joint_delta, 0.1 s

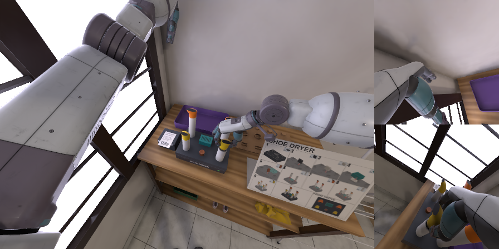R joints 100 74 -103 131 86 -43 -11, 476 -202 220, 0 -1 -100, 42 91 -1, 33, tips 21 29 153, 34 82 155, 9 83 155. L joints 106 -5 -36 29 22 -101 13, 924 47 549, -26 23 -94, -96 -4 26, 119, tips 21 14 152, 30 -130 154, 6 -130 154. Torso joints 550. Base. Camera 133 -4 711, 69 -3 -72, -5 -100 0

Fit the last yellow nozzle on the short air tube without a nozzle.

R493499497500482505515485t502520496i498489497m499490497 L500500500501500499500500t500500500 B500500500
